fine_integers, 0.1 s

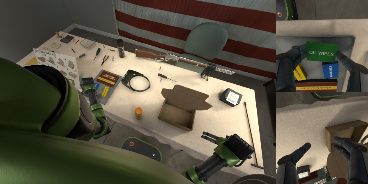R 346 -342 914, 29 25 -92, 0 96 26, 60, tips 0 -39 145, 12 38 147, -12 38 146. L 354 606 775, 0 1 -100, 11 99 1, 73, tips 0 44 145, 12 -46 146, -12 -46 146. Base. Head 24 60. Camera 93 28 1627, 46 20 -87, 41 -91 0
34603,-34190,91417,530,28207,3803,5976,0,-3871,14535,1151,3824,14656,-1151,3805,14641,35356,60594,77541,-1680,-31339,-94,7252,0,4405,14474,1151,-4560,14641,-1152,-4553,14635,0,0,0,4199,10477

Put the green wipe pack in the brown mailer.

34575,-34207,91419,530,28203,3807,5985,0,-3904,14507,1151,3854,14646,-1152,3771,14638,36040,58537,81142,-1939,-31078,-199,5751,0,1505,13972,1151,-2058,14340,-1151,-1986,14245,2,6,0,4174,10477
